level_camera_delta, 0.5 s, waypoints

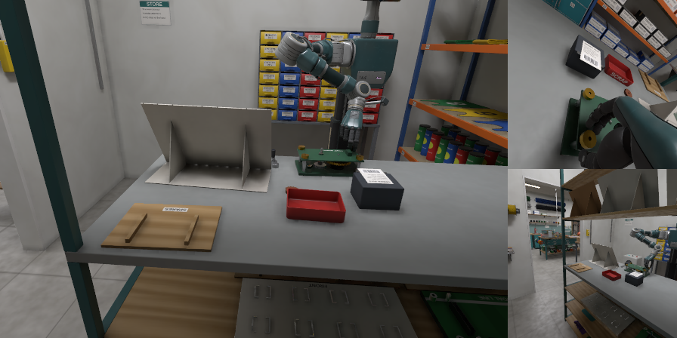R 399 370 1123, 0 100 0, -36 -1 -93, 32, tips 15 22 125, 24 71 125, 6 67 124, -10 40 66, -21 39 60. Base. Camera 455, 1 39 92, 100 -2 0

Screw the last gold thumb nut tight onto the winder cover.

R499503499500390500491t500506500i500496500m501499501r500500500l500500500 B500500500
